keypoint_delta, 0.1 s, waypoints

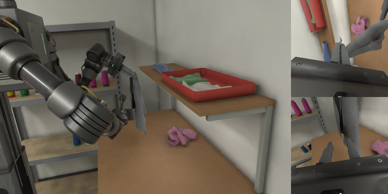R -115 371 974, 13 20 97, 99 -6 -12, 37. L -78 200 1035, 82 57 -3, -54 79 29, 3. Base. Camera 592, -2 30 95, 100 7 0

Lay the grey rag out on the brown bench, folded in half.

R500501501502500500501500500 L500501501498503501503496498 B500500500
